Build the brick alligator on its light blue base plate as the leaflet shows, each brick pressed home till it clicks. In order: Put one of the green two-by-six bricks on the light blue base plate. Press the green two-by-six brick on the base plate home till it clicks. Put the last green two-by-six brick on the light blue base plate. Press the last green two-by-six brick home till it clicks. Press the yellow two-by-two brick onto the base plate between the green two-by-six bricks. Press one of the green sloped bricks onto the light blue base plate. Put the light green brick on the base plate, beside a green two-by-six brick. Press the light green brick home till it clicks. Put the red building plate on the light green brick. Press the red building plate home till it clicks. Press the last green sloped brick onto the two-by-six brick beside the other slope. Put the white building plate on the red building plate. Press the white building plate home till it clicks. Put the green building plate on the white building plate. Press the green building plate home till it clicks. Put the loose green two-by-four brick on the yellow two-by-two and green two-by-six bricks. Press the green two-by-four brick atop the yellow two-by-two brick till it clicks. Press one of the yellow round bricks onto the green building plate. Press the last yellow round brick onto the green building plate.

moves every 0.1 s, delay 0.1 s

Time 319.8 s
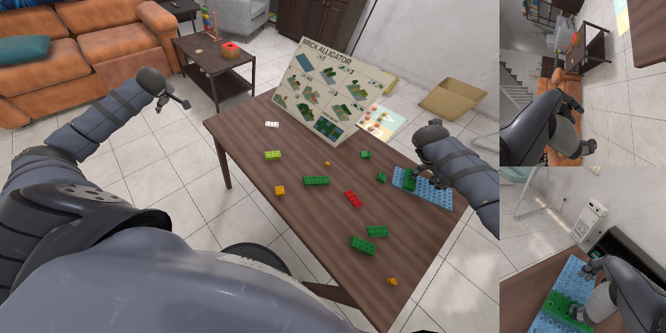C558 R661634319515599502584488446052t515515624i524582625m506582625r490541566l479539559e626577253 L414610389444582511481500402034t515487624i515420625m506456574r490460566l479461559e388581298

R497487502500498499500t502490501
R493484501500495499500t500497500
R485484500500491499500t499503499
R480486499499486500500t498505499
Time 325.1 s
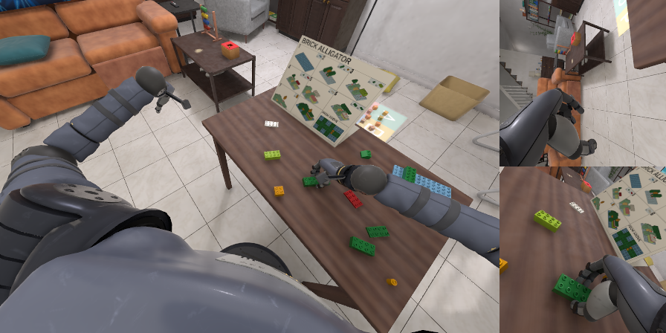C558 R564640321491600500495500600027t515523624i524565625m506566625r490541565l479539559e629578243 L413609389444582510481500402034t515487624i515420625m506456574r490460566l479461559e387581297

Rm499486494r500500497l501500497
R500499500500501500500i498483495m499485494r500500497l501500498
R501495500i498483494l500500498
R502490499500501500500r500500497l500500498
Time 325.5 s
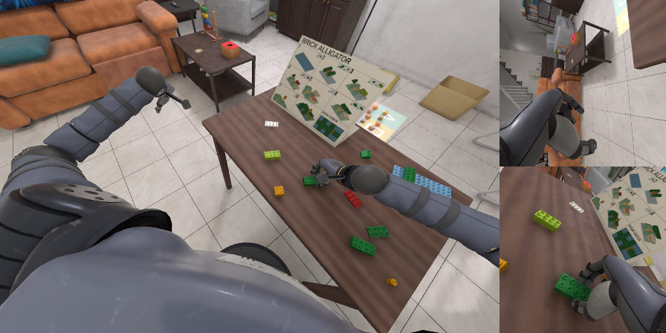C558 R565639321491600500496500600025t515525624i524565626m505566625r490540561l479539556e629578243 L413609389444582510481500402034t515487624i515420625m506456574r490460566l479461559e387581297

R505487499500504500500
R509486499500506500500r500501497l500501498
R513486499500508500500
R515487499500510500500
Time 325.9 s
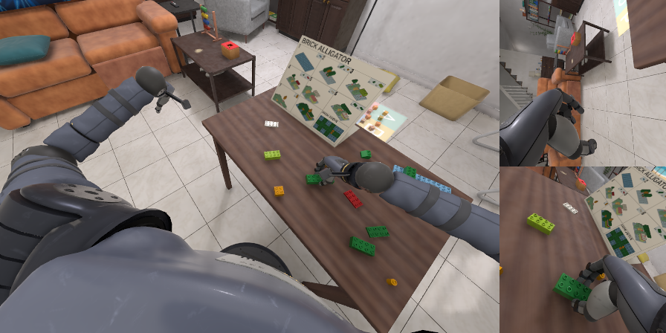C558 R567635321491600500501500600025t515525624i523565625m505565625r490541559l479539554e630576242 L413609389444582510481500402034t515487624i515420625m506456574r490460566l479461559e387581297

R519487499500513500500r499501498l500501499
R523488498500515500500
R526489498500517500500
R528490498500518500500r500501499l500501499e505492492
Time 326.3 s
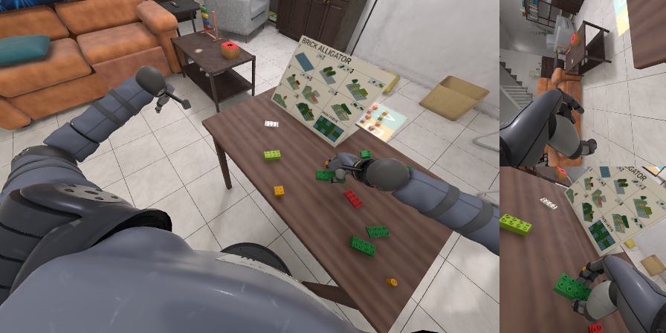C558 R575629320491600502520500598025t515525624i523565625m505565625r490542557l478541552e632574238 L413609389444582510481500402034t515487624i515420625m506456574r490460566l479461559e387581297

R529492498500518500500
R529493498499518500500
R529494498499518500500
R529495498500518499500
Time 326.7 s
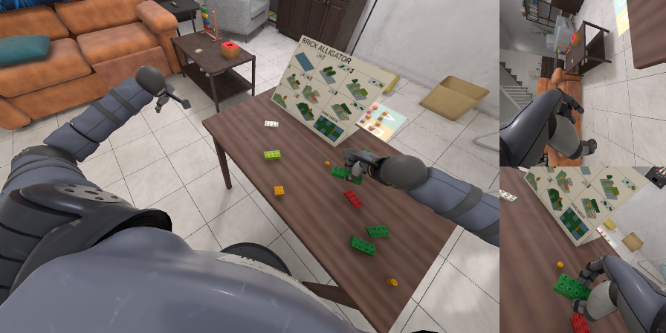C558 R589625320492600504549500587025t515525624i523565625m505565625r490543556l478542551e634571234 L413609389444582510481500402034t515487624i515420625m506456574r490460566l479461559e387581297

R529496498500518499500
R530496498500518500500
R530497497500518500500
R530498497500518500500e502495497
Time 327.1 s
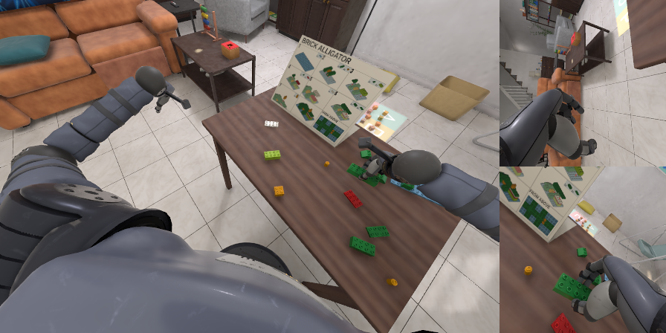C558 R602623319494600506571500571025t515525624i523565625m505565625r490543556l478542551e635571232 L413609389444582510481500402034t515487624i515420625m506456574r490460566l479461559e387581297

R530498498500518500500
R531498498500518500500
R531499498500518500500
R530500498500518499500
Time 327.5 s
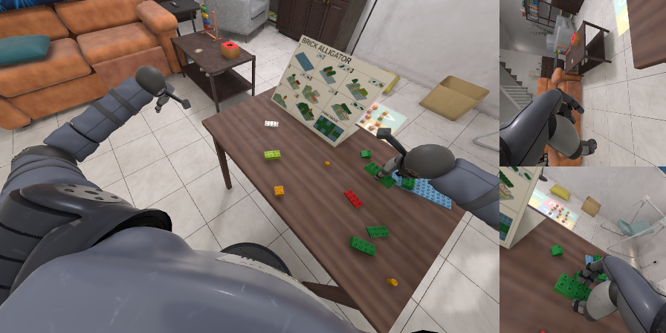C558 R614622318495600508586500552025t515525624i523565625m505565625r490543556l478542551e635569231 L413609389444582510481500402034t515487624i515420625m506456574r490460566l479461559e387581297

R530500498500518499500
R530501498500518500500
R530502498500518500500
R529502498500518500500
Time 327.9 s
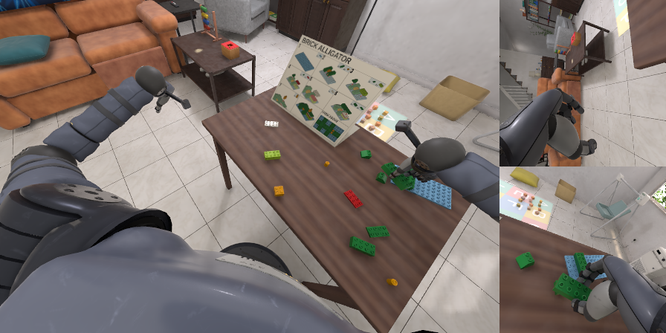C558 R629622317498600509597500523025t515525624i523565625m505565625r490543556l478542551e635570232 L413609389444582510481500402034t515487624i515420625m506456574r490460566l479461559e387581297

R529502498500518500500e498500508
R529503498499518500500e498498509
R529504498500518499500
R529505498500518499500
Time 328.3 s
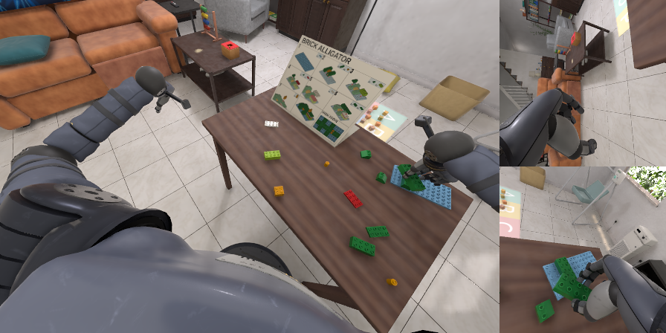C558 R641624317500600509600500499025t515525624i523565625m505565625r490543556l478542551e634570234 L413609389444582510481500402034t515487624i515420625m506456574r490460566l479461559e387581297

R529506498500519500500
R528507498500518500500
R526508499500517500500
R524508499500516499500
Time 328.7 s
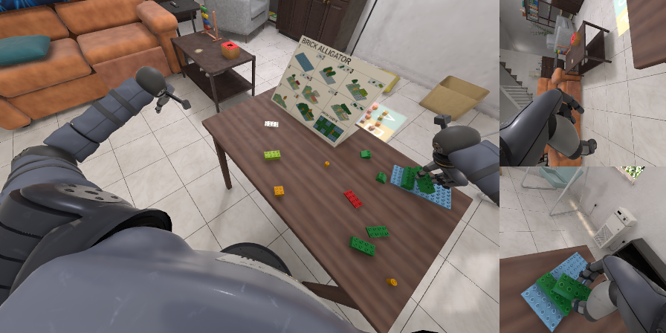C558 R654626316503600508596500471025t515525624i523565625m505565625r490543556l478542551e632572239 L413610389444582510481500402034t515487624i515420625m506456574r490460566l479461559e387581297

R521509498500514499500
R518510499500512500500
R514511499500509500500
R510511499500507499500
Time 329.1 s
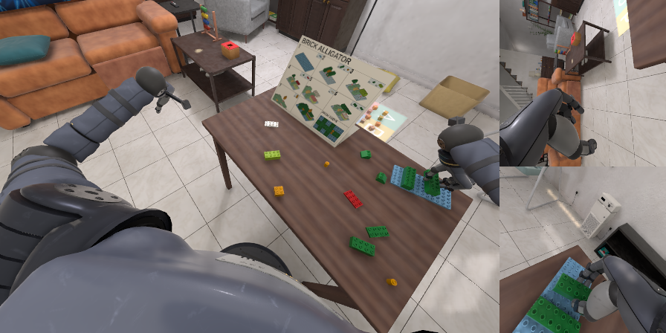C558 R664631315504600507586500450025t515525624i523565625m505565625r490543556l478542551e629574246 L413610389444582510481500402034t515487624i515420625m506456574r490460566l479461559e387581297

R506511499500504499500
R503509500500502500500
R501506500
R500502500
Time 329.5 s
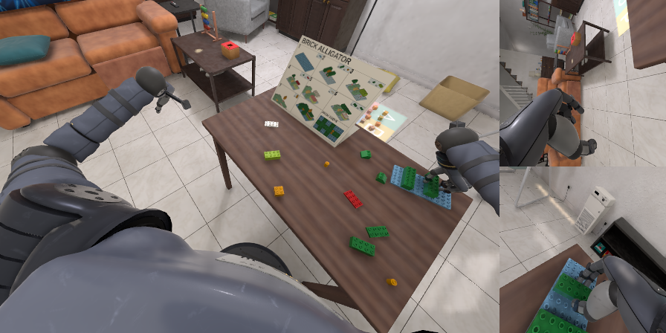C558 R666635315505600507584499445025t515525624i523565625m505565625r490543556l478542551e628576247 L413610389444582510481500402034t515487624i515420625m506456574r490460566l479461559e387581297

hold
hold
R500501500501500499500
R500503500
R500504500
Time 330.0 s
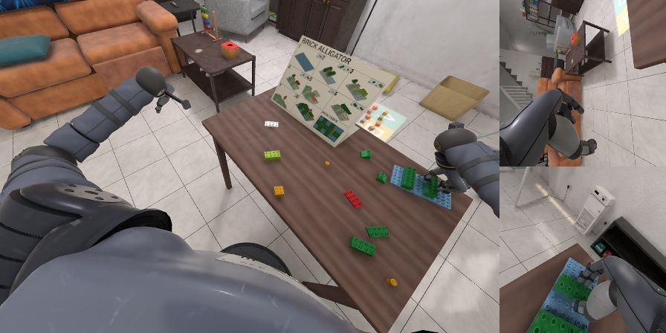C558 R666636315506600508583499445025t515525624i523565625m505565625r490543556l478542551e628576247 L413610389444582510481500402034t515487624i515420625m506456574r490460566l479461559e387581297

R500504500
R501503500
R501502500
R500503500
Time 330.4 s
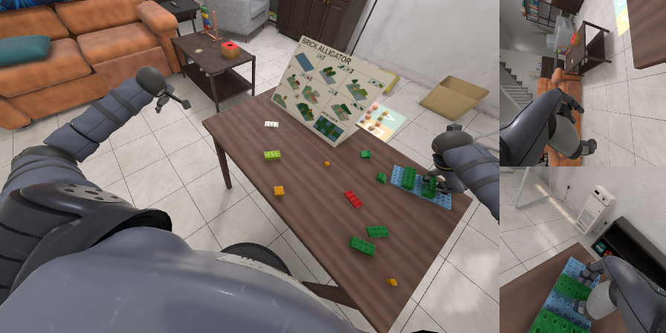C558 R667637315506600508583499445025t515525624i523565625m505565625r490543556l478542551e628577247 L413610389444582510481500402034t515487624i515420625m506456574r490460566l479461559e387581297

R499503501
hold
R499503501
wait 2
R499502500t501517496i499491498m500492498
R500501500t499500500i500499500m500499500e502496500
Rt500498500i500501500m500501500
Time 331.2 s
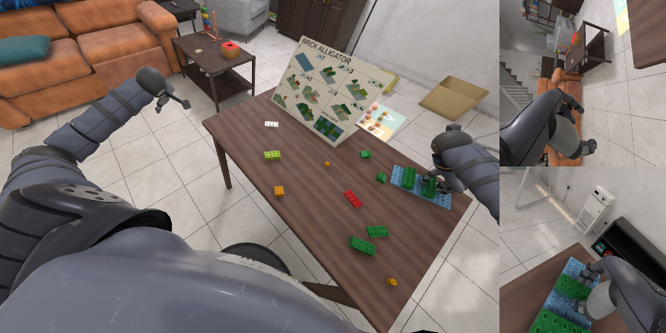C558 R666637315506599508583499445026t515525624i523566626m506566625r490543556l478542551e628576247 L413610389444582510481500402034t515487624i515420625m506456574r490460566l479461559e387581297

R500501500t500498500i500503500m500503500
Rt500497500i500504500m500504500
R500499500t500494500i500508500m500508500r500499502l500499501
R500491500t500488500i500514500m500513500r500497503l501497503
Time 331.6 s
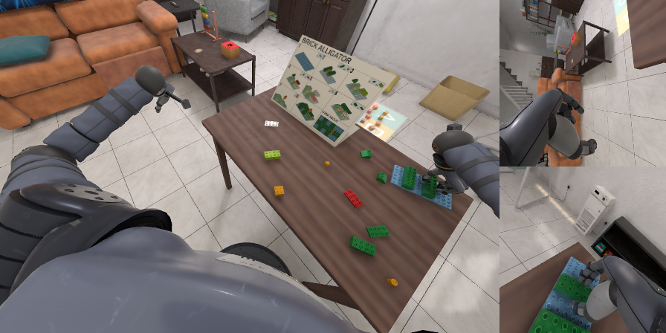C558 R666637315506600508583499445032t515522624i523569626m506569625r490543556l478542551e628575247 L413609389444582510481500402034t515487624i515420625m506456574r490460566l479461559e387581297

R501483499500500499500t500491500r500498506l501498505
R506483495498500497500m501507500r500499504l500499503
R511488491495500494500l500500502
R514494490494500493500r500500502l500500502
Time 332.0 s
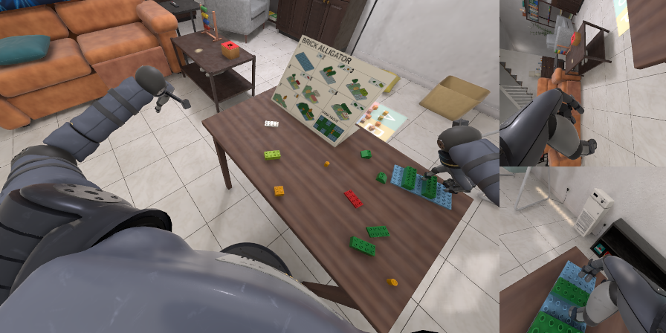C558 R668632314508599506583497445055t514511624i523582626m506581625r490540561l478539555e629573247 L413609389444582510481500402034t515487624i515420625m506456574r490460566l479461559e387581297

R513498491494500493500
R508500495496500495500r500500502
R502500499499500498500r500500502l501500502
R500500500r500500502
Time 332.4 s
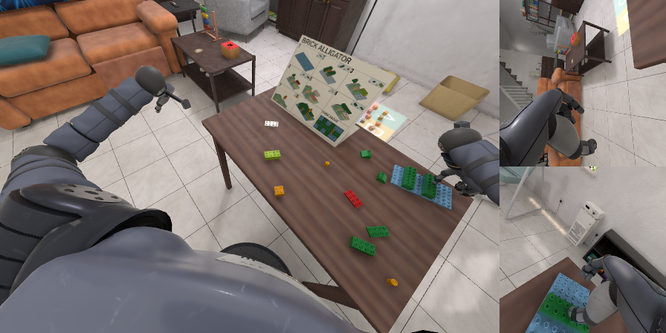C558 R673630311518598499583484446056t514511624i523582626m506582625r490540563l478539557e629573247 L413609389444582510481500402034t515487624i515420625m506456574r490460566l479461559e387581297

Rr500500502
Rr500500502l500500501
R501501500
R501502500
R500503500
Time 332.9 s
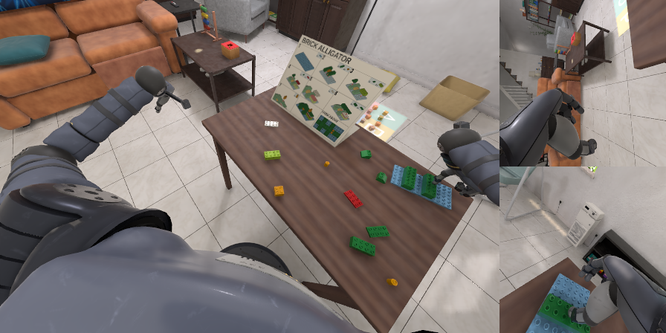C558 R673631311518598499582484446056t514511624i523582626m506582625r490540566l478539559e629573247 L413609389444582510481500402034t515487624i515420625m506456574r490460566l479461559e387581297

R500505500
R500506500
R500507500
R500511500t501500500
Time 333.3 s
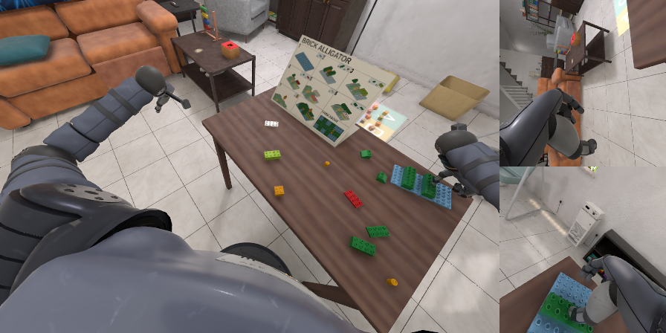C558 R673632311518598499582485446055t514512624i523582626m506582625r490540566l478539559e629574247 L413609389444582510481500402034t515487624i515420625m506456574r490460566l479461559e387581297

R500516500
R500521499
R501525499
R502524498t502497501
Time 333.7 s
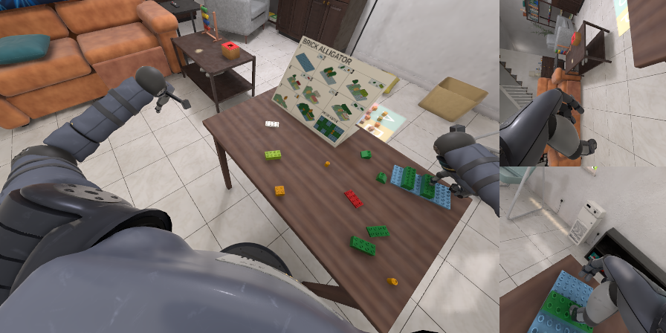C558 R674634312517599501583486445053t514514623i523582626m506582625r490540566l478539559e630575248 L414609389444582511481500402034t515487624i515420625m506456574r490460566l479461559e388581298

R502522498
Rt502494502
Rt502493502
R502519498t502492502
R501508499498500499500t503491502
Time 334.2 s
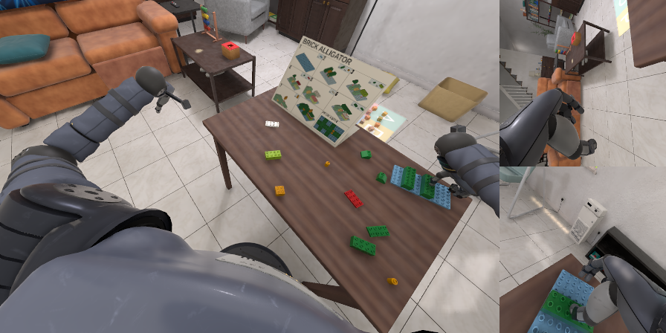C558 R674634312516599502583488445052t514516624i523582626m506582625r490540566l478539559e630575248 L414610389444582511481500402034t515487624i515420625m506456574r490460566l479461559e389581298

R500495500500500499500t502490501
R500488501500500499500
R499483501t500497500e502491500
R498476500t499503499e503488500
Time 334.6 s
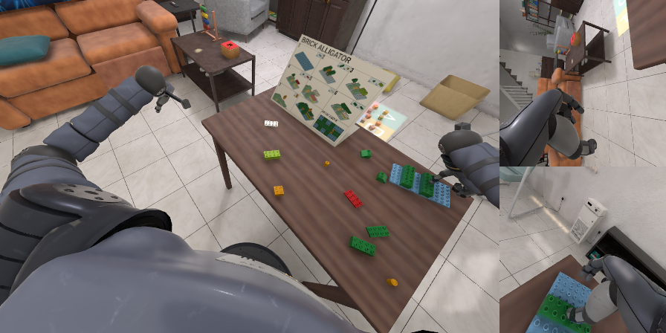C558 R672632311515599502583488445060t517507625i523582626m506582625r490540566l478539559e629574245 L413609389443582510481500402034t515487624i515420625m506456574r490460566l479461559e386581297

R499472500t499505499e504487498
R501477500t499504499
R501486499
R500493500
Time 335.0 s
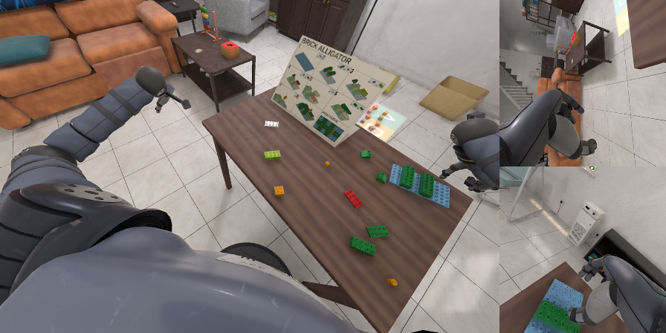C558 R672621311516599502583487445056t516511624i523582626m506582625r490540566l478539559e631569245 L413609389444582510481500402034t515487624i515420625m506456574r490460566l479461559e387581297

hold
hold
R500500500
hold
Rt499498501i499503501m499495498
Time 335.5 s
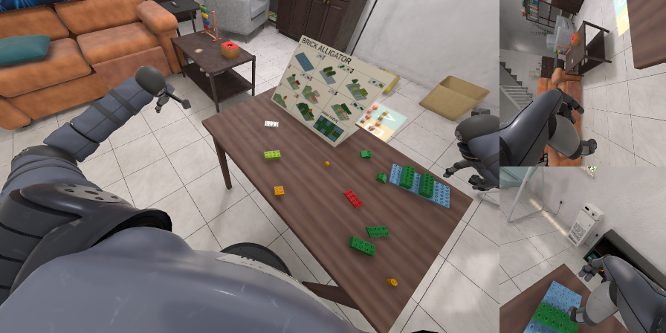C558 R672620311516599502583487445056t515511624i523582626m506582625r490540566l478539559e631569245 L413609389444582510481500402034t515487624i515420625m506456574r490460566l479461559e387581297

Rt499490501i497511501m498482489
Rt500483500i495517499m499468472
Rt500480498i494516498m500468461
Ri494513497m502481462
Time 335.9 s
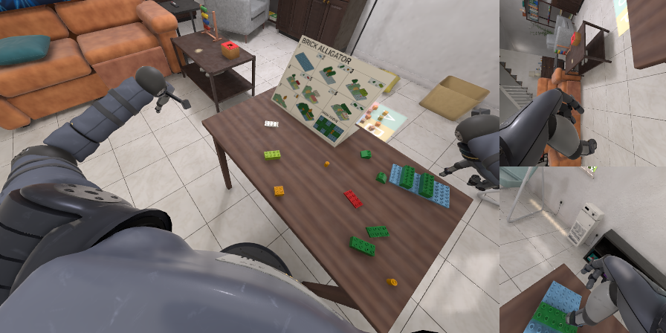C558 R672620311516599502583487445062t515499625i520596626m504555606r490540566l478539559e631569245 L413609389444582510481500402034t515487624i515420625m506456574r490460566l479461559e387581297

Ri497507498
hold
Rm500500497
hold
hold
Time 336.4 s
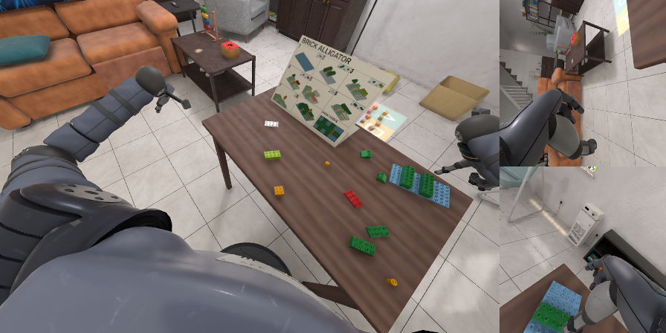C558 R672620311516599502583487445071t515488623i516606624m506544574r490540566l478539559e631569245 L413609389444582510481500402034t515487624i515420625m506456574r490460566l479461559e387581297

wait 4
R496496500500498500500t500512501i499486502
R490492500501495501500t500516501i499482502
R480491499501490501500t500515501i500484501
R471492498501486502500t500512500i500489500
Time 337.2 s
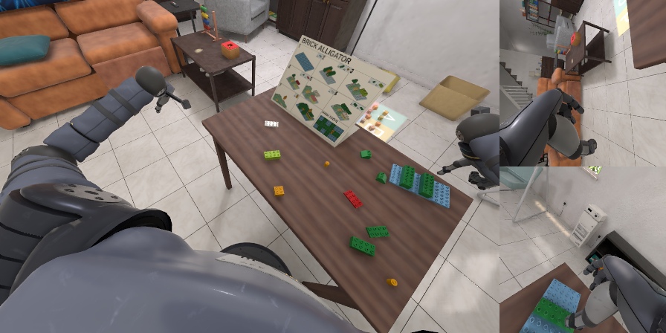C558 R669617311515599504586488450051t515501624i515591626m506544574r490540566l478539559e632568243 L413609389444582510481500402034t515487624i515420625m506456574r490460566l479461559e387581297

R466494499501484502500t500506500i500496500
R463496499501482502500t501516499i501485499m500500498r500500498l500500498
R462497500501482503500t500503500i500497500m501500500r500500499l501500500e505496483
R461498499502482503500t501513499i501487499m500500498r500500498l501500499e504496486
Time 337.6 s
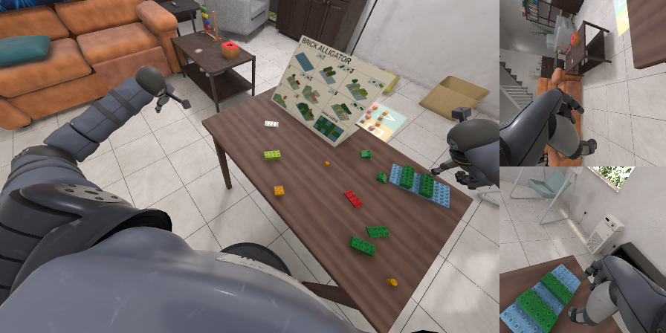C558 R654615311511599508596491473032t515514624i515578625m506544573r490540565l478539558e635568235 L413609389444582510481500402034t515487624i515420625m506456574r490460566l479461559e387581297

R461499499502482503500t500496500i500505500m500500501r500500501l500500501e503497488
R460500499501482503500l500500501
R460500500501481503500
R460500500501482503500
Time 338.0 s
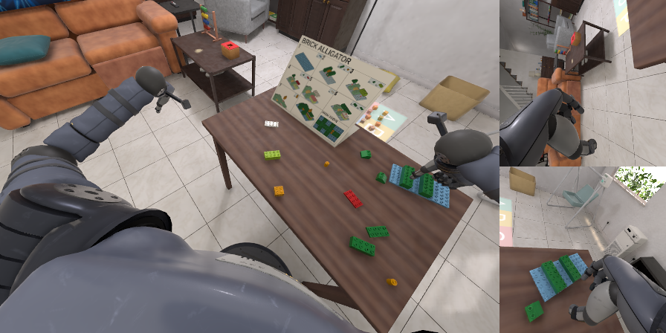C558 R636615311505599513600495500034t515513624i515580625m506544574r490540566l479539559e636567229 L413609389444582510481500402034t515487624i515420625m506456574r490460566l479461559e387581297

R460500500501482503500
R459501500502482503500
R459501500502482503500
R459501500501482503500e500500501
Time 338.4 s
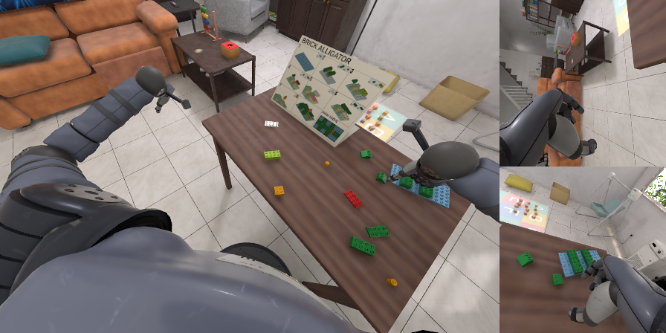C558 R616615311496599516595499530036t515512624i515582625m506544574r490540566l479539559e636568227 L413609389444582510481500402034t515487624i515420625m506456574r490460566l479461559e387581297

R458502500501481502500e500500503
R458503500502481502500e499503503
R459503500502482503500e498505504
R459503500501482503500e498504507
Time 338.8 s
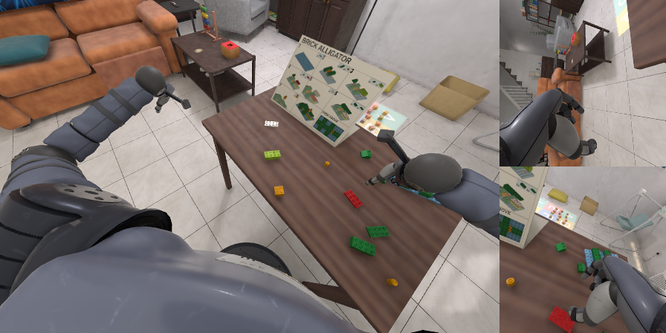C558 R597616311488598515583501556036t515512624i515582625m506544574r490540566l479539559e636569229 L413609389444582510481500402034t515487624i515420625m506456574r490460566l479461559e387581297

R458504500501482503500
R458504500502482503500
R459505500502482503500
R459505500501482503500
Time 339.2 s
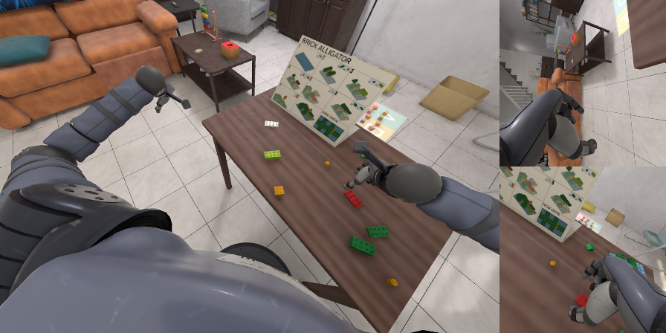C558 R581618310481597513567503574036t515512624i515582625m506544574r490540566l479539559e635571232 L413609389444582510481500402034t515487624i515420625m506456574r490460566l479461559e387581297

R460505500501482502500
R460506501502482502500e494508514
R460507501502482503500e494507514
R461508500502482503500e492507515
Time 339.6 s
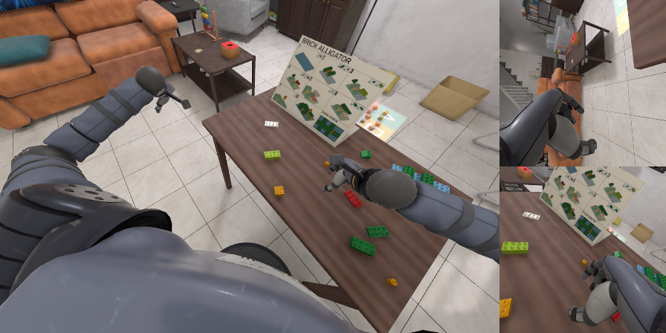C558 R562620311475596509544503590036t515512624i515582625m506544574r490540566l479539559e632575238 L413609389444582510481500402034t515487624i515420625m506456574r490460566l479461559e387581297

R461509500501482503500
R462509501501482503500
R462511501502482502500
R463513501502482502500
